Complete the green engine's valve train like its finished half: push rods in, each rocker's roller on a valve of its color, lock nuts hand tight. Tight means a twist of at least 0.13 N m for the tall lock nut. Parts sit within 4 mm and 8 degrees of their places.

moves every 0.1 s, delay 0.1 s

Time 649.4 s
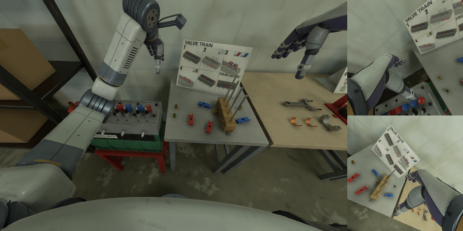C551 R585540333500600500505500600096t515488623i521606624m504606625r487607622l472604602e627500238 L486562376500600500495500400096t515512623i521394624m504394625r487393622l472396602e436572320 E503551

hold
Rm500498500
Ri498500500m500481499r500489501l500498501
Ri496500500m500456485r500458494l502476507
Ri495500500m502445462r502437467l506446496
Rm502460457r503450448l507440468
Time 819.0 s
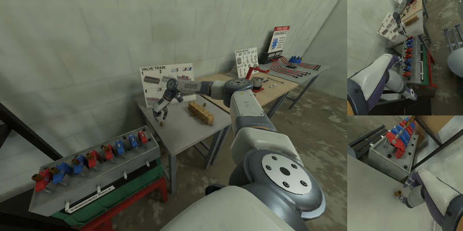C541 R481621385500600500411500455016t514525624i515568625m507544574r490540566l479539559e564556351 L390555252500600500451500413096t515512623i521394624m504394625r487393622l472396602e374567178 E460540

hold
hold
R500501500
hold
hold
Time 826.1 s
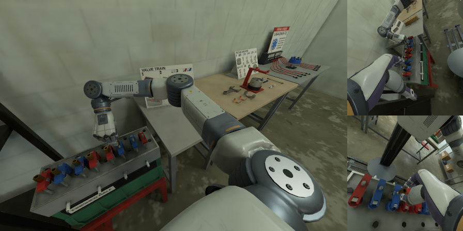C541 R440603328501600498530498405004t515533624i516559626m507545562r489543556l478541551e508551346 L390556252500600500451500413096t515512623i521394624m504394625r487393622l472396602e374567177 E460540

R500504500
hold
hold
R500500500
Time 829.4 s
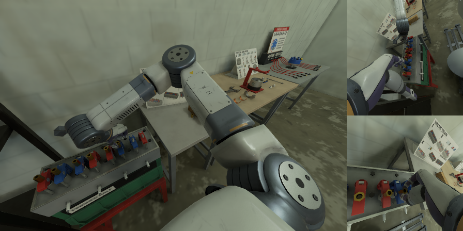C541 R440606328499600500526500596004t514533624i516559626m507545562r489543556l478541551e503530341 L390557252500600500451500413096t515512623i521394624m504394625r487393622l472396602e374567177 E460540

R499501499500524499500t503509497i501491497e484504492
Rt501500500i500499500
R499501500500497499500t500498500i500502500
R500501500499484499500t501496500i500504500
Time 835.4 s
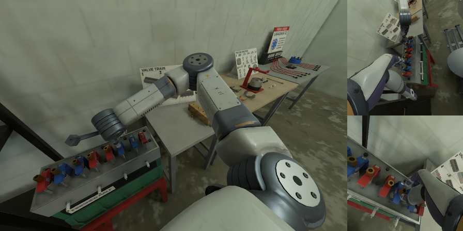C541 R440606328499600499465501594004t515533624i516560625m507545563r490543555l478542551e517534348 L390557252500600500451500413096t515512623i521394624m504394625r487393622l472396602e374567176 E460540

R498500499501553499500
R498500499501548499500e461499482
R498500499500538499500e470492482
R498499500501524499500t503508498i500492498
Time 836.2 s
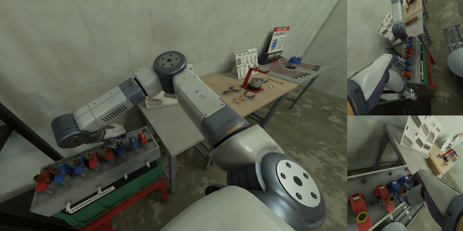C541 R440606328500600500529500596008t514531624i516563626m507545563r490543555l478542551e502532340 L390557252500600500451500413096t515512623i521394624m504394625r487393622l472396602e374567177 E460540

R500500500500459500500i500501500e528490511
R500500500500452500500i500501500m500500502r500499501l500499501
R501500500500449500500r500499502
R501500500500448500500t501499500m500497504r500498506l501497503e547499515
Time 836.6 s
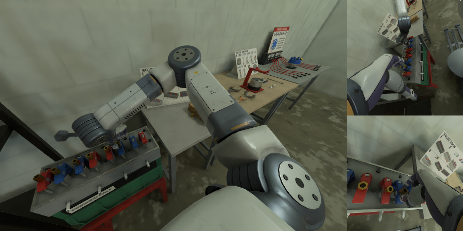C541 R440606328500600500464500593010t514529624i516565626m507545564r490542556l478541551e516529346 L390556252500600500451500413096t515512623i521394624m504394625r487393622l472396602e374567177 E460540

R500500500500448500500i500501500m500499506r500499505l501499504
R500500500500450500500m500500504l501499503e545505511
R500500500500452501500i499501500m500500503r500500502l500500502
R501500500499455501500m500500502r500500502l500500502e528498502
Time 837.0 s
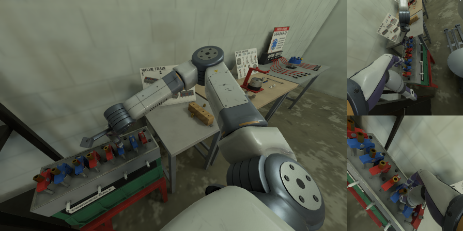C541 R440606328501600500407501538011t515528624i515566626m507543570r490541562l478539556e533531350 L390557252500600500451500413096t515512623i521394624m504394625r487393622l472396602e374567177 E460540

R501500501499460500500r500500502
R499499502499466501500m499500502r500500502l501500502e510496499
R499500501499468501500m499500502r500500502
R499499501500469501500m500500502l500500502e508525507
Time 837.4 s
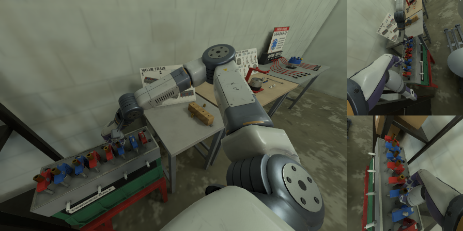C541 R440606328501600500400501494011t515528624i515566626m506543572r490541564l479539558e539530350 L390557252500600500451500413096t515512623i521394624m504394625r487393622l472396602e374567177 E460540

R500500501500469501500m500500502r500499501l500500502
R500501501500468500500r500499501
R500500500500464500500m500501502
R499500499500459500500
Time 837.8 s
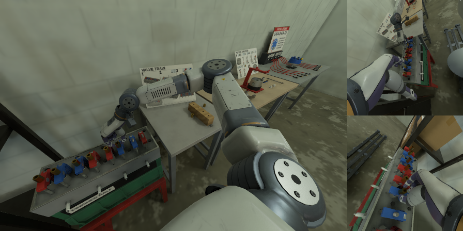C541 R440606328500600500414500448011t515528624i515566626m506543574r490540566l478539559e538543353 L390556252500600500451500413096t515512623i521394624m504394625r487393622l472396602e374567177 E460540

R499501500500455500500e472522500
R500501500500450500500
R500500500500449500500
R499500500500449500500e454508490
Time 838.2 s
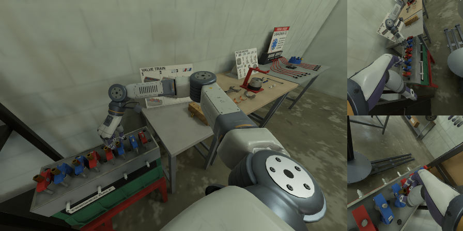C541 R440606328500600500468500405011t515528624i515566626m506544574r490540566l478539560e525552352 L390556252500600500451500413096t515512623i521394624m504394625r487393622l472396602e374567177 E460540

R499500500501448500500
R499500499501448500500e451497483
R500501499501454499500t500503501i501494500
R500500501501464499500
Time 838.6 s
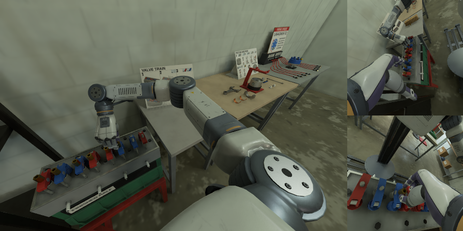C541 R440605328499600499539499408010t515529624i515565626m506544574r490540566l478539560e506552346 L390556252500600500451500413096t515512623i521394624m504394625r487393622l472396602e374567177 E460540

R500500501501475499500t500504500i501493499
R500500501501486499500t500506500i500493500
R500500500501494500500t500503500i500499500
R500500500501498500500t500507498i501493498m500500499
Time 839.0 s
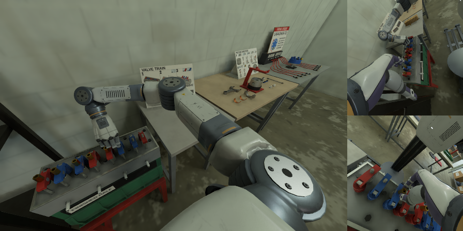C541 R440605328500600499561500421005t515532625i515561626m506544575r490540566l478539560e501552343 L390556252500600500451500413096t515512623i521394624m504394625r487393622l472396602e374567177 E460540

R500501501t501513495i502486494m500500497r500500497l500500497
Rt501518494i503482493l501500497
Rm500500497r500500497
R500500500501506500500t502516494m500500497r500500497l501501498
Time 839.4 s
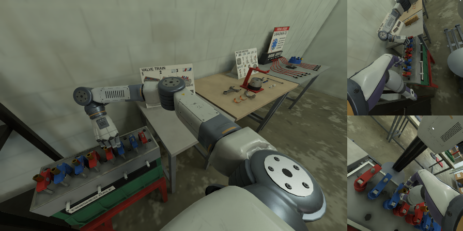C541 R440605328500600499561500421003t515533624i516560626m507544572r490540563l479539557e501552343 L390556252500600500451500413096t515512623i521394624m504394625r487393622l472396602e374567177 E460540

R500500500500517500500m500500497l501500498e511498506
R500500501500530500500m500500497r500500497l500500498
R500500501500542500500t502516495m500500497r500500497l500500498
R500500501500549500500e544501517
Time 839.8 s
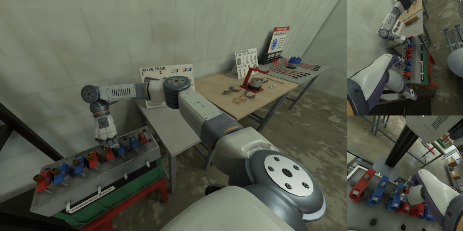C541 R440606328500600500525500403004t515533624i516560626m507544568r490540559l479540554e509552347 L390556252500600500451500413096t515512623i521394624m504394625r487393622l472396602e374567177 E460540

R500500501500552501500m500500497r500501498l500501498
R500500500500552501500e550494513
R500500500500553501500m500500497r500501498l500501498
R500500501500552501500e544484506
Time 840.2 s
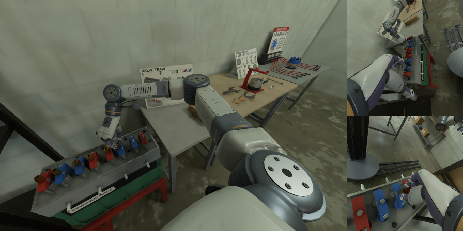C541 R439607328501600501444501417004t514533624i516559625m507544564r490541557l478541552e528551353 L390557252500600500451500413096t515512623i521394624m504394625r487393622l472396602e374568176 E460540

R501500500500551501500e536475502 Le499502503
R501500500499547501500m500501499r499502499l500501499e525465497
R500499500499539501500
R500499500500534501500
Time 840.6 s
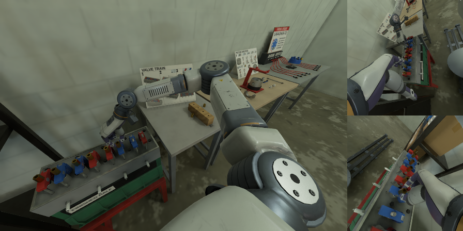C541 R439605328500600500406500467004t514533624i516559625m507545563r490543556l478542551e539537352 L390556252500600500451500413096t515512623i521394624m504394625r487393622l472396602e374567177 E460540

R500500499500532500500
R501500499500531500500e498484496
R501500499500530500500
R500500499500531500500
